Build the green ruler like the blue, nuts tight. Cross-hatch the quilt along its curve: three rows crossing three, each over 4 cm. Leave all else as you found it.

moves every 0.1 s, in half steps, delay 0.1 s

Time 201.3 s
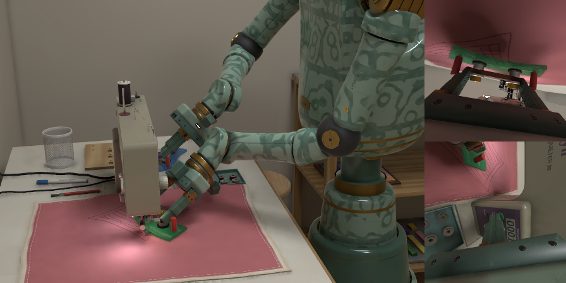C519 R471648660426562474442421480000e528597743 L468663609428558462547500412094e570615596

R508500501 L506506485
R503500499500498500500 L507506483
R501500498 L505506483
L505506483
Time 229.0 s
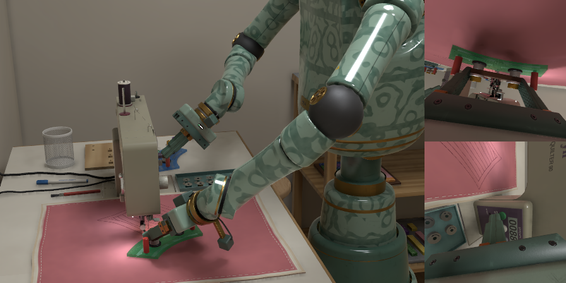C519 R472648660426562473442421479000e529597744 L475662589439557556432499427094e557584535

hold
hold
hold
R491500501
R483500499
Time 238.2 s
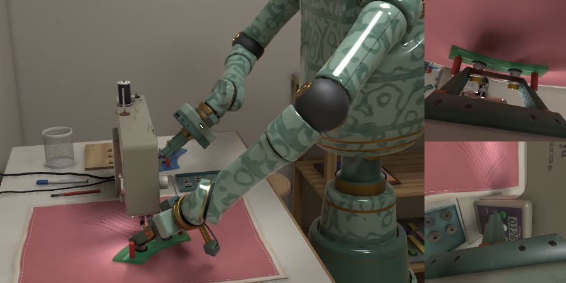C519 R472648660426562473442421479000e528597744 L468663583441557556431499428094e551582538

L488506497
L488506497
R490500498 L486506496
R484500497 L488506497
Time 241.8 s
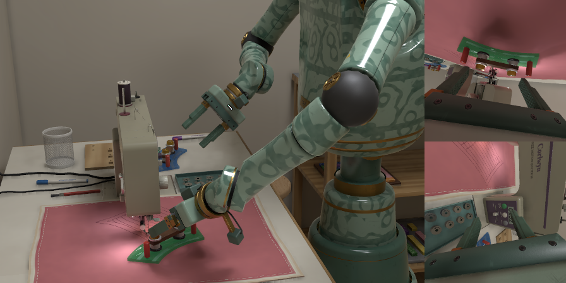C519 R490637663426562473442421479060e536597750 L481654580440558556431499427102e562574525

L532454470
L515476485
L504492495
hold
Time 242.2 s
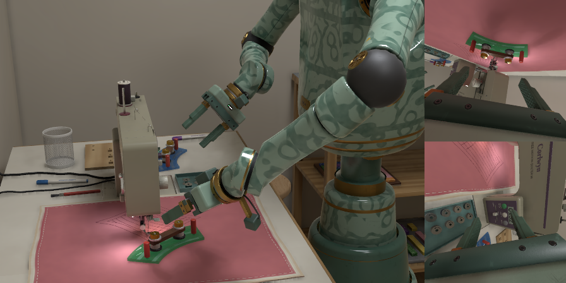C519 R491637663426562473442421479060e536597750 L488644573440558555432499427102e569565518

hold
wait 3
R503500499
hold
hold
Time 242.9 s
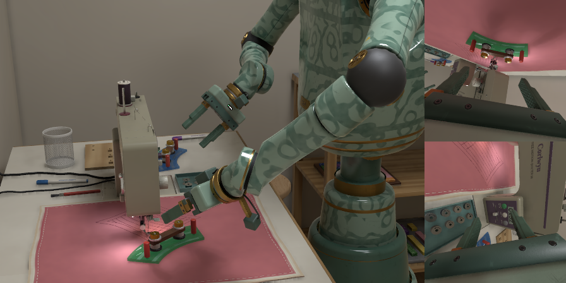C519 R491637663426562473442421479060e536597750 L488644573440558556431499427102e569565518

hold
hold
hold
hold
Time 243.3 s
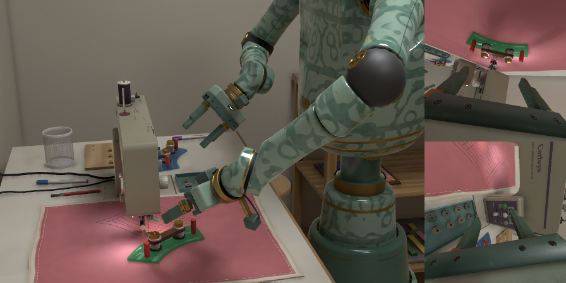C519 R491637663426562473442421479060e536598750 L488644573440558556431499427102e569565518

hold
hold
hold
hold
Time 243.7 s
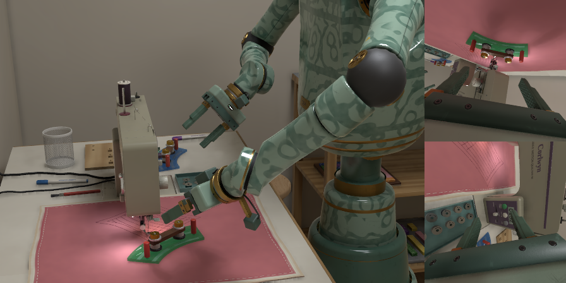C519 R491637663426562473442421479060e536598750 L488644573440558556431499427102e569565518

done
